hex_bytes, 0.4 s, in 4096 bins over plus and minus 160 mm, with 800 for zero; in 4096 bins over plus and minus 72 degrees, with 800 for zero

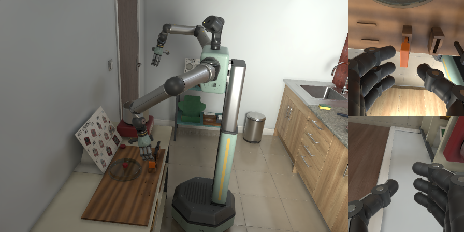R -140 549 2208, -28 96 -4, 12 -1 -99, 19, tips 0 -19 145, 23 17 147, 0 18 147, -23 17 146. L -104 885 1299, 27 96 -5, 11 2 99, 28, tips 0 24 145, 23 -22 146, 0 -22 147, -23 -22 147. Base. Camera 1016, 2 43 90, 100 -5 0

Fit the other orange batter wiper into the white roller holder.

800800800800800800D868008008008008008008008008008008008008037F09C1800800800D8B8007D87FF80082180080081A800800823800800800800
